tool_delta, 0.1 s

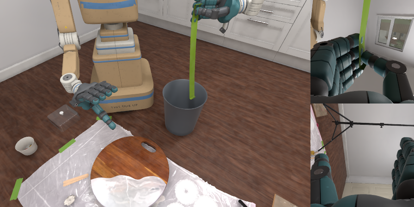R -194 532 476, 77 2 -64, 3 -100 0, 156, tips 0 -96 181, 43 93 183, 14 93 183, -14 93 183, -43 93 183. L 182 253 790, -97 0 -26, 26 3 -96, 0, tips 0 10 176, 43 -9 182, 14 -9 182, -14 -9 182, -43 -9 182. Camera 1095, 0 72 70, 100 0 0

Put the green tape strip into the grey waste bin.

R500500500500500500500t500499500i500500500m500500500r500500500l500500500 L532479480502500502500t500491497i500512494m500512494r500512494l500512494
